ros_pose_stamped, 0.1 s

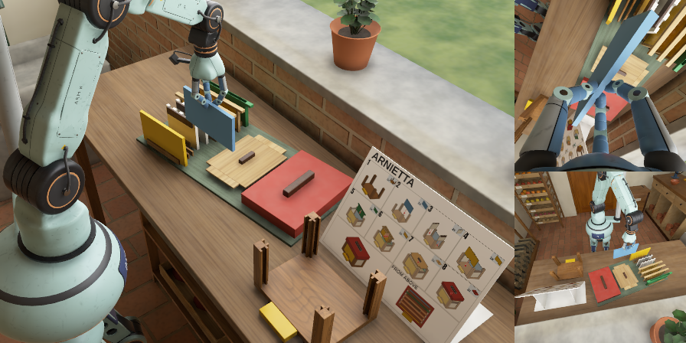R 419 275 291, -1 0 -100, 92 39 0, 10, tips 0 -12 148, 11 8 147, -12 8 147. Base. Camera 102 -924 1131, 27 70 -66, 93 -36 0
pose: {position: {x: 0.4194, y: 0.2748, z: 0.2907}, orientation: {x: -0.552, y: -0.834, z: 0.000, w: 0.004}}
gripper: {position: 0.0105}
thumb: {thumb_x: 0.0000, thumb_y: -0.0123, thumb_z: 0.1476}
index: {index_x: 0.0109, index_y: 0.0077, index_z: 0.1471}
middle: {middle_x: -0.0119, middle_y: 0.0076, middle_z: 0.1471}
base: {forward: 0.0000, left: 0.0000, turn_left: 0.000}

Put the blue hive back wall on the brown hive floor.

pose: {position: {x: 0.4378, y: 0.2250, z: 0.2917}, orientation: {x: -0.559, y: -0.829, z: 0.000, w: 0.004}}
gripper: {position: 0.0000}
thumb: {thumb_x: 0.0000, thumb_y: 0.0104, thumb_z: 0.1338}
index: {index_x: 0.0008, index_y: -0.0093, index_z: 0.1379}
middle: {middle_x: -0.0032, middle_y: -0.0082, middle_z: 0.1390}
base: {forward: -0.0003, left: 0.0000, turn_left: 0.000}
